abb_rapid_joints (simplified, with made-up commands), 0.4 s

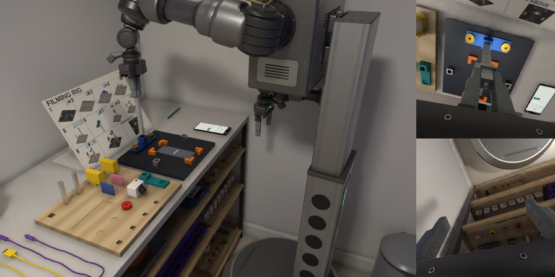R joints -27 6 -12 131 -1 -104 14, 226 -222 26, 0 0 -100, 0 100 0, 110. L joints 101 4 -123 62 -72 26 -25, 615 141 244, -8 6 -99, 11 -99 -7, 15. Torso joints 876. Base. Camera -258 1043 703, 46 -75 -48, -86 -51 -2
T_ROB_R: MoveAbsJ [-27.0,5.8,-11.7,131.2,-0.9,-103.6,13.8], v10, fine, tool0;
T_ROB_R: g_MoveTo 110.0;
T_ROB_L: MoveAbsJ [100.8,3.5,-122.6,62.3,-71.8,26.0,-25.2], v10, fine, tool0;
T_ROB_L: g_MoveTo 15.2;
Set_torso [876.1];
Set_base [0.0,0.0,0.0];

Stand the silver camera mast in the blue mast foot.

T_ROB_R: MoveAbsJ [-27.0,5.8,-11.7,131.2,-0.9,-103.7,14.0], v10, fine, tool0;
T_ROB_L: MoveAbsJ [100.0,3.3,-123.0,62.4,-71.4,25.1,-25.2], v30, fine, tool0;
T_ROB_L: g_MoveTo 0.2;
Set_base [0.1,0.0,0.0];
